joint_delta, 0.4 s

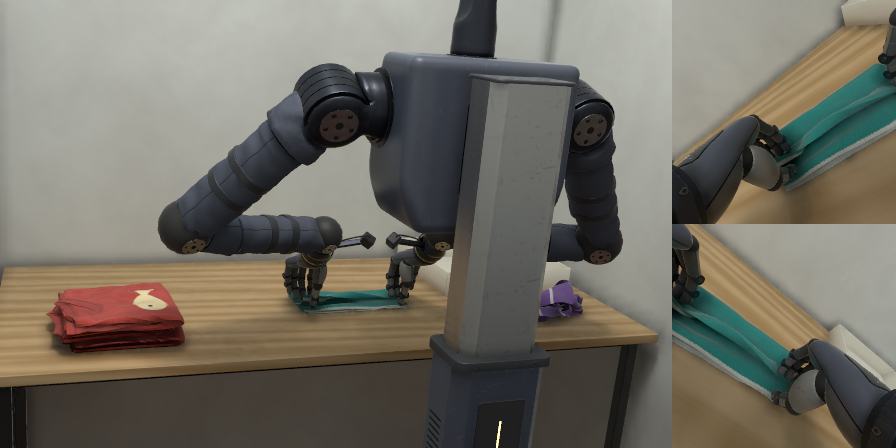R joints 20 35 -66 115 -8 -71 72, 432 -85 24, 12 6 -99, 99 5 12, 23, tips 15 28 125, 21 66 126, 4 66 125, -13 66 122, -27 68 109. L joints 29 41 -75 115 -6 -70 82, 440 116 24, 13 -4 -99, -99 0 -13, 21, tips 15 -29 124, 21 -65 125, 4 -65 125, -13 -65 122, -28 -67 109. Torso joints 760. Base. Camera -1134 630 610, 91 -32 -24, -32 -95 7

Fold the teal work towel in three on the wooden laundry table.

R478498491502411510531510t500495500i500505500m500505500r500505500l500506500 L534498499495595483471501t500500500m500501500r500500500l501499500 B500500500
